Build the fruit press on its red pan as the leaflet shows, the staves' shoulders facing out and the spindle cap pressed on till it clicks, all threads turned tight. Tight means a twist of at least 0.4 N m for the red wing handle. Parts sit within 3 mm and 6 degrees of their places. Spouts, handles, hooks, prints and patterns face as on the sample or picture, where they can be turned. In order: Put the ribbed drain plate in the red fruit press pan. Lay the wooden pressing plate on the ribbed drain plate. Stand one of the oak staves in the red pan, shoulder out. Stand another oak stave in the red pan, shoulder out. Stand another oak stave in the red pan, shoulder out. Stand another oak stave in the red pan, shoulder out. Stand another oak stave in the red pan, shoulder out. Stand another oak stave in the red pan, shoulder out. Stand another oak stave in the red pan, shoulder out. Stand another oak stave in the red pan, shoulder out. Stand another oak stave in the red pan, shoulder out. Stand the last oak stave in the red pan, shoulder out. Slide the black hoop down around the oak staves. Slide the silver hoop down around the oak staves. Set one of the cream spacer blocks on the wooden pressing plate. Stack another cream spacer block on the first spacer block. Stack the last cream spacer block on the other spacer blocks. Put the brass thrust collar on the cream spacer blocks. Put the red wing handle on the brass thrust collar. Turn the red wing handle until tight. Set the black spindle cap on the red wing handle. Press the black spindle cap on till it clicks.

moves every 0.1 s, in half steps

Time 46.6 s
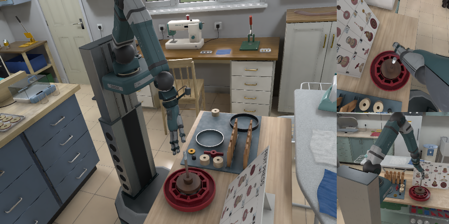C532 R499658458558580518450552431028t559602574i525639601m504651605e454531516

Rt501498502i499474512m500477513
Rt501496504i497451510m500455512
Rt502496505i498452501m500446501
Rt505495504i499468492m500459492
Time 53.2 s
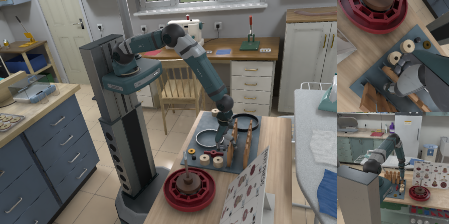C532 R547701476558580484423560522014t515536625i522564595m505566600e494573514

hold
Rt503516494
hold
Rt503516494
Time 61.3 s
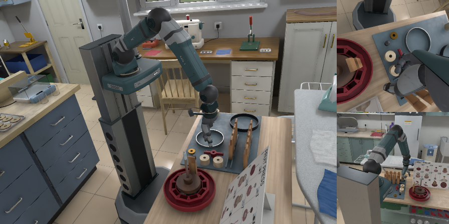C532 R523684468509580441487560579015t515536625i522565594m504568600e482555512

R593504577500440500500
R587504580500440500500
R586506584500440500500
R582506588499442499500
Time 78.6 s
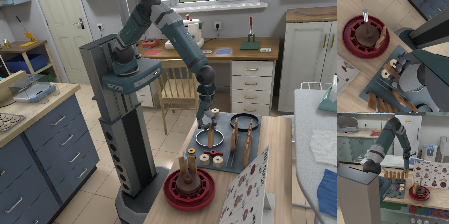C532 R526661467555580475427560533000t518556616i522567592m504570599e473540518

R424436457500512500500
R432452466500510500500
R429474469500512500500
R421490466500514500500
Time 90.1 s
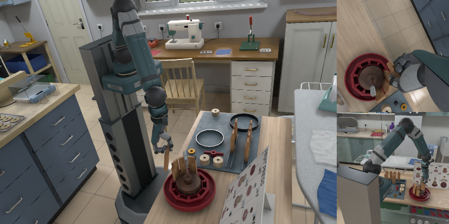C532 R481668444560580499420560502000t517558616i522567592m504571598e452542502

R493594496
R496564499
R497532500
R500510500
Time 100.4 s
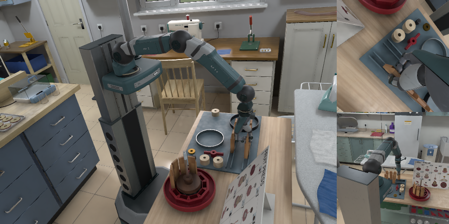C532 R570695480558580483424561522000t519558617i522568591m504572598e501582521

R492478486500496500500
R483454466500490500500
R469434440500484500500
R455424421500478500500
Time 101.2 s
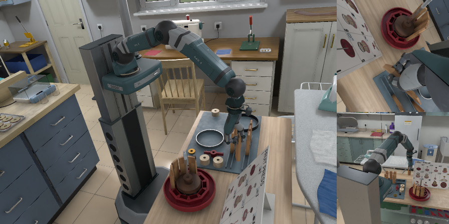C532 R553670453560580500420560500000t519558617i522568590m504572598e488567509

R423486430500474500500
R407500432500472500500
R390506440500472500500
R380508450500470500500
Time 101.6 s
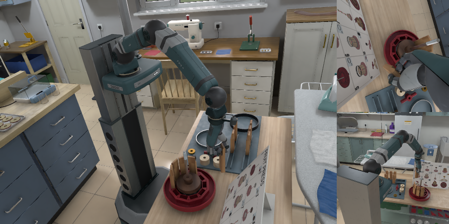C532 R531670440559580512422560484000t519558617i522568590m504572598e478564501

R374508464500470500500
R371510472500470500500
R371514481500468500500
R371518489500468500500
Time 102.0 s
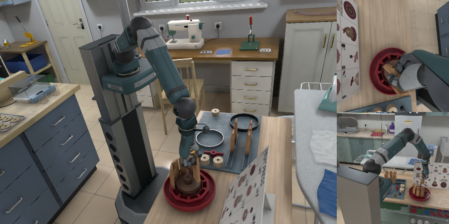C532 R504673435555580525428560466000t519558617i522568590m504572598e464558496

R376528499500472500500
R388538506500474500500
R424544508500482500500
R456544507500490500500
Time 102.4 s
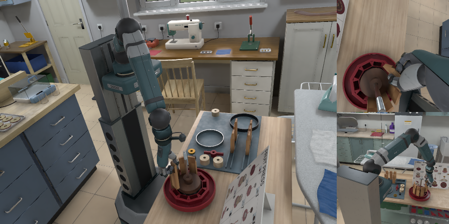C532 R483681436550580534434560455000t519558617i522568590m504572598e454556492

R482528504
R496510501500498500500
hold
hold
hold
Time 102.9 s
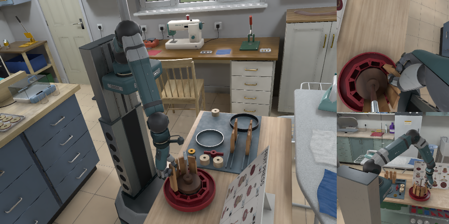C532 R482684437549580535435560453000t519558617i522568590m504572598e453558490

R503510503
R506522506
R506526506
R503522503
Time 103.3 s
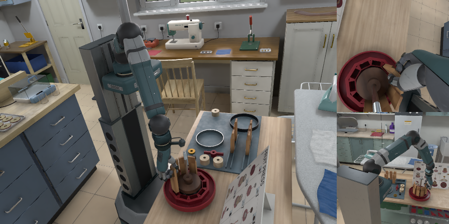C532 R483687437549580535435560453000t519558617i522568590m504572598e454561489

R500520500
R499520499
R499520499
R497520497
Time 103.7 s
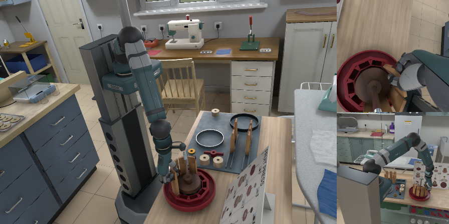C532 R483692437549580535435560453000t519558617i522568590m504572598e455564488

R497518497
R499518499
R500512500
R500504500
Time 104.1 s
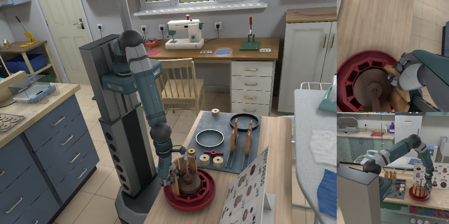C532 R482695437549580534435560453000t519558617i522568590m504572597e455567487

hold
hold
Rt502484507i500499500m500499500
Rt501484507
Rt501484507
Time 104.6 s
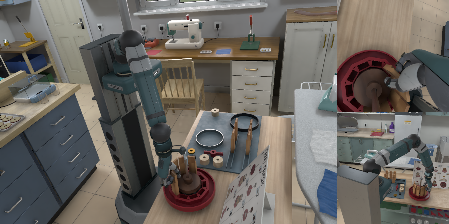C532 R482696437549580534435560453008t521546623i522567590m504571597e455567487

Rt500487504i500501500m500501500
Rt497494501
Rt496495501
Rt496494501
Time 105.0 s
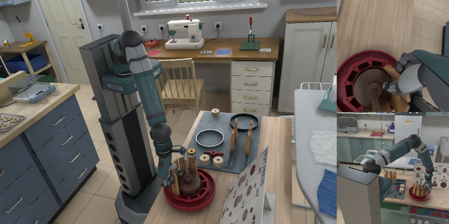C532 R482696437549580534435560453018t518537625i522568590m504572597e455567487

Rt498496500
Rt498497500
hold
Rt499501500
hold
R500496500t500504499
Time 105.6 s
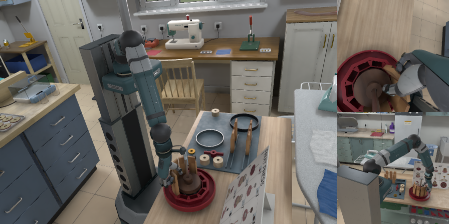C532 R482695437549580534435560453021t515534625i522568590m504572597e455567487

R497478497501502501500t500503499
R494456497
R496434499
R501418501500500500500
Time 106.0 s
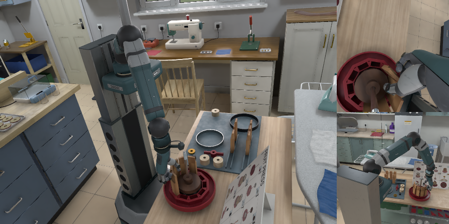C532 R481687436549580534434560454018t515537624i522568590m504572597e453561489

R506400506500502500500
R513388513500504500500
R528396528500510500500
R545414545501518501500
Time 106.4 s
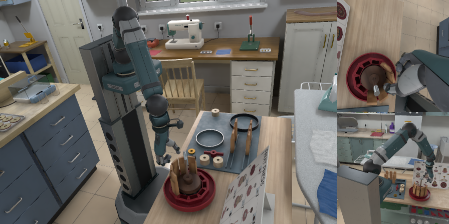C532 R485665439551580532433560457018t515537624i522568590m504572597e452545499

R560446567501526501500
R566476581500532500500
R553496571500528500500
R535502553501520501500
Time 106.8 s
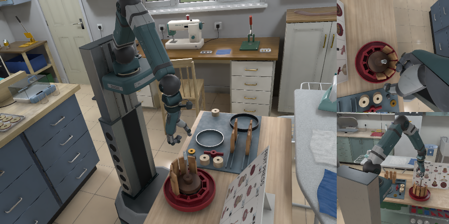C532 R496658453556580521426560470018t515537624i522568590m504572597e457537510

R517504526501510501500
R504502507
R500500500500500500500
hold
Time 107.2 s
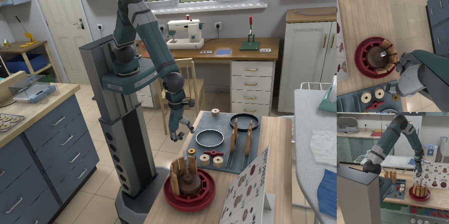C532 R499658457557580518424560476018t515537624i522568590m504572597e458536512

R503500503t514505499i500496504m501494503
R511502517500502500500t538520491
R522504534500504500500t548536476
R535506558500506500500t536548461
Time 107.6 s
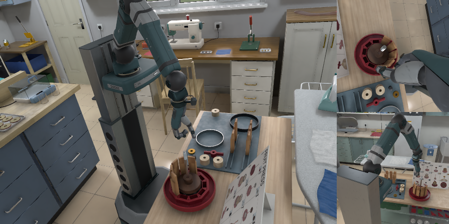C532 R503659462558580517423560477000t560561611i522564594m505566600e459535514

R543508578500508500500t515541462
R543510586500510500500t500525477
R536510582500510500500t496512489
R524508567500506500500t496504497
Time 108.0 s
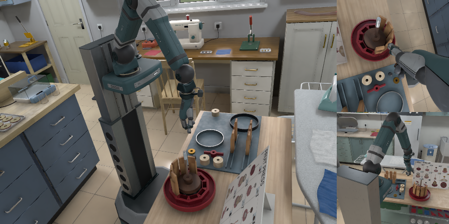C532 R511661480559580513422560482000t567595579i522564594m505566600e464532521

R515504547500504500500t497501501
R508502523t498500501
hold
hold
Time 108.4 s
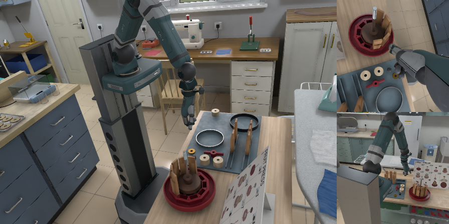C532 R513661484559580512422560483000t564595580i522564594m505566600e466531524

hold
Rt506494502
Rt503490505
Rt506488505
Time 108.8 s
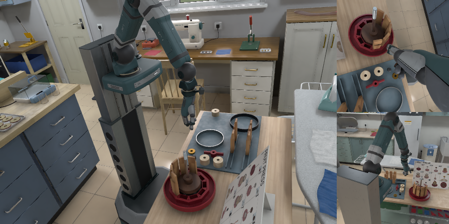C532 R513661484559580512422560483000t567589583i522564594m505566600e466531524

Rt521474508
Rt527466506
Rt523463506
Rt512468505
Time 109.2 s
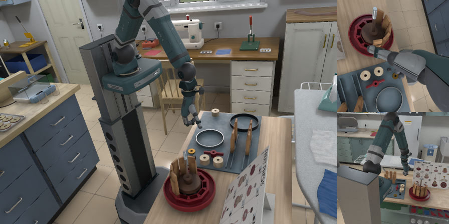C532 R513661484559580512422560483000t594552592i522564594m505566600e466532524

Rt505471505
Rt499471507
Rt495468506
Rt492468505
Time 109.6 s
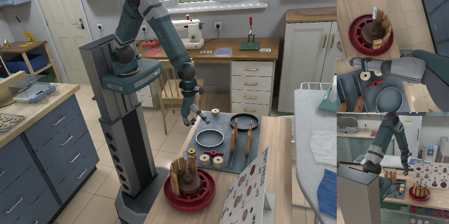C532 R513661484559580512422560483035t593516600i522564594m505566600e466532524

Rt490470503
R504502501500502500500t490480503
R521514504500508500500t489488505
R544528507500514500500t488494507
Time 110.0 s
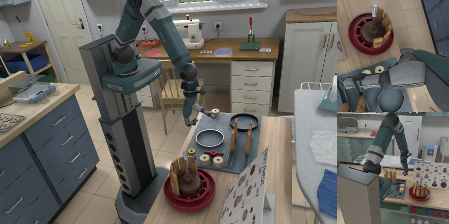C532 R516663485560580510422560487060t580490605i522564594m505566600e467533524

R573546515500522500500t484496509
R595560522500530500500t483498509
R603568530500534500500t483498508
R603568539500534500500t483499507
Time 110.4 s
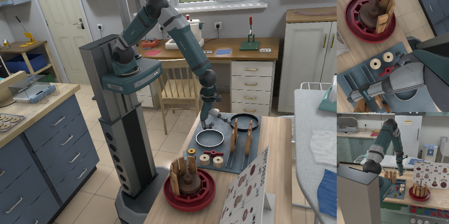C532 R533674488560580499420560502063t562487615i522564594m505566600e482544523

R599566546499532499500t482499506
R592560547499530499500t483499505
R571546540499524499500t482500504
R549532530499516499500t482501503
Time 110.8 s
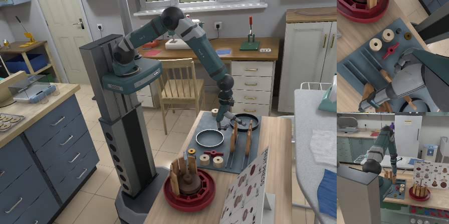C532 R553688498558580485423560520064t536486622i522564594m505566600e495558528

R524516516499508499500t482501502
Rt482501501
R500500500500500500500
hold
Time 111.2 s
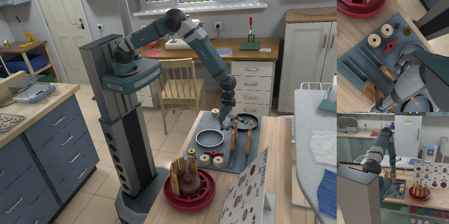C532 R555689499558580483423560522062t516488623i522564594m505566600e498561529

hold
Rt499506501
Rt499516502
Rt498526503
Rt498530503
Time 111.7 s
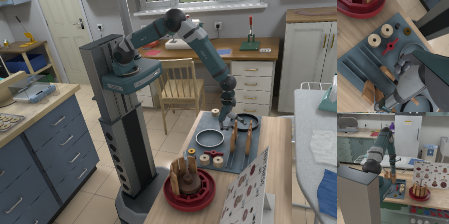C532 R555689499558580484423560522048t514502625i522564594m505566600e498561529

Rt499526501
Rt501519500
Rt502513498
Rt502511498
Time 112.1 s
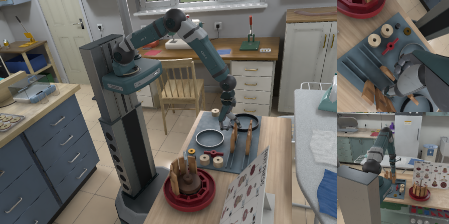C532 R555689499558580484423560522020t514530626i522564594m505566600e498561529

Rt501507498
hold
hold
R499514499
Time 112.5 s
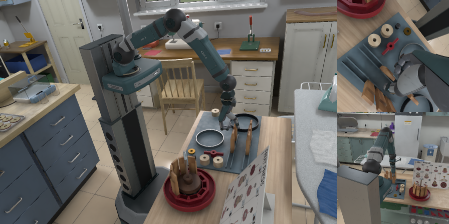C532 R555689499558580484423560522013t515537624i522564594m505566600e498561529

R497530500
R500542500
R500546500
R503538500
